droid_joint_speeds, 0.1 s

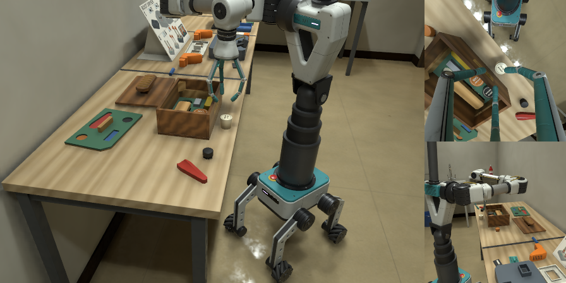R joints 99 35 -78 137 101 -99 39, 409 -48 114, -2 -3 -100, 44 90 -4, 51, tips 0 -32 199, 28 16 200, -28 16 199. Torso joints 252. Base. Camera 1061 795 633, -49 -68 -55, -82 58 2

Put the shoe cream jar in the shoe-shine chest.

[-0.17, -0.05, -0.16, 0.06, -0.32, 0.06, -0.26, 0.71, 0.000, 0.000, 0.000, 0.000, 0.000, 0.000, 0.000, 0.000, 0.000, 0.000, 0.000, 0.000, 0.00]
